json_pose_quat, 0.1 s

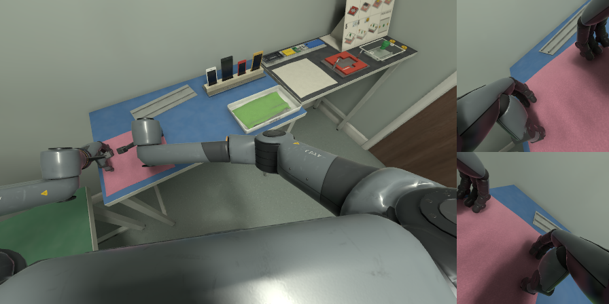R 528 230 17, 1 0 -100, 94 33 1, 49, tips 16 14 123, 27 79 124, 6 80 124, -16 80 121. L 469 399 16, 0 0 -100, -94 -33 0, 50, tips 16 -13 123, 27 -79 124, 6 -80 124, -16 -80 121. Base. Camera 115 -9 592, 50 -7 -86, -13 -99 0
{"right": {"position": [0.528, 0.230, 0.017], "rotation": [0.002, 0.577, 0.817, 0.004], "gripper": 0.049, "thumb": [0.016, 0.014, 0.123], "index": [0.027, 0.079, 0.124], "middle": [0.006, 0.080, 0.124], "ring": [-0.016, 0.080, 0.121]}, "left": {"position": [0.469, 0.399, 0.016], "rotation": [0.002, -0.815, 0.579, -0.002], "gripper": 0.050, "thumb": [0.016, -0.013, 0.123], "index": [0.027, -0.079, 0.124], "middle": [0.006, -0.080, 0.124], "ring": [-0.016, -0.080, 0.121]}, "base": [0.000, 0.000, 0.000]}

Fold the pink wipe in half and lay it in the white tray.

{"right": {"position": [0.529, 0.230, 0.014], "rotation": [0.002, 0.577, 0.817, 0.003], "gripper": 0.047, "thumb": [0.017, 0.018, 0.123], "index": [0.026, 0.076, 0.124], "middle": [0.006, 0.076, 0.124], "ring": [-0.015, 0.076, 0.121]}, "left": {"position": [0.468, 0.400, 0.014], "rotation": [-0.001, -0.815, 0.579, 0.000], "index": [0.026, -0.080, 0.124], "middle": [0.006, -0.080, 0.125]}}
